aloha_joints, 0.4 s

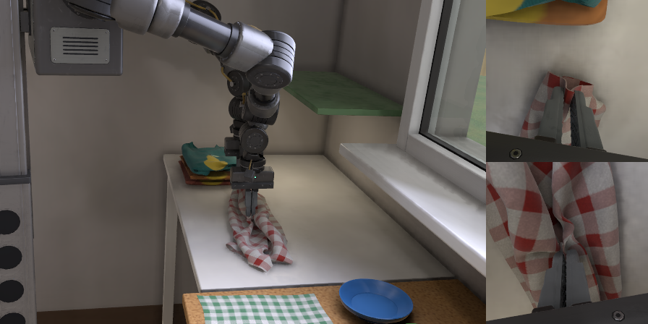R joints 73 7 -125 77 -51 -11 87, 490 -111 772, 4 -2 -100, -97 26 -5, 2. L joints 77 1 -127 67 -48 1 56, 536 66 798, 3 -6 -100, 96 -26 4, 10. Torso joints 847. Base. Camera -91 -1375 1386, 38 87 -32, 93 -37 8
[1.341, 0.016, -2.208, 1.164, -0.833, 0.015, 0.969, 0.09, 1.281, 0.118, -2.179, 1.340, -0.890, -0.193, 1.520, 0.02, 0.847, 0.000, 0.000, 0.000]

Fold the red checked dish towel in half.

[1.288, -0.017, -2.238, 1.059, -0.839, 0.021, 0.933, 0.05, 1.270, 0.093, -2.173, 1.294, -0.893, -0.167, 1.508, 0.00, 0.847, 0.000, 0.000, -0.001]
